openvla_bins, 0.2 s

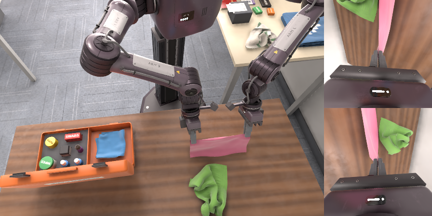R 125 128 879, 14 85 51, 10 50 -86, 3. L 345 102 891, 7 86 51, -9 -51 86, 3. Base. Camera 939, -2 -51 -86

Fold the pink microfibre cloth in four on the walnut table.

126 120 139 125 128 128 12 126 120 139 125 127 129 11 128 128 128
